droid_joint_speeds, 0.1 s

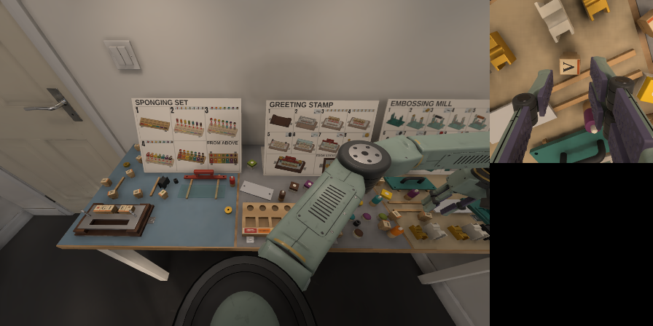R joints 38 97 85 55 87 98 114, 495 -607 74, 0 0 -100, 46 89 0, 35. Torso joints 608. Base. Head 0 46. Camera 237 0 539, 70 0 -72, 0 -100 0

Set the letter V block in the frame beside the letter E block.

[-0.01, -0.06, 0.03, 0.05, 0.02, -0.06, -0.03, 0.70, -0.001, 0.000, 0.000, 0.00, 0.00, 0.00]
